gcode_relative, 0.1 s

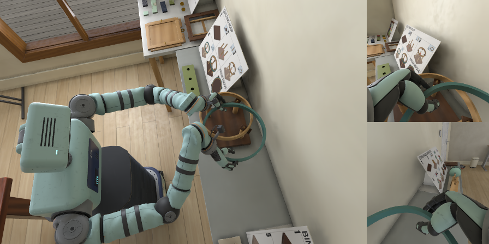R 656 -54 1032, 70 16 -69, 1 -98 -22, 25, tips 13 21 105, 18 58 106, 3 59 105. L 674 175 1030, 66 -31 -69, -21 -95 23, 14, tips 13 -21 104, 13 -59 105, 5 -36 62. Base. Camera 513 -273 1874, -3 44 -90, 98 -15 -10

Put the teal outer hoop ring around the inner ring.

T1 G91 G1 X-0.2 Y24.2 Z-3.9 A0.0 B0.2 C-0.1 S10.1
T2 G91 G1 X0.0 Y23.9 Z-4.0 A-0.3 B0.2 C-0.3 S0.0
T2 M100 (index) 0.7 1.1 0.0
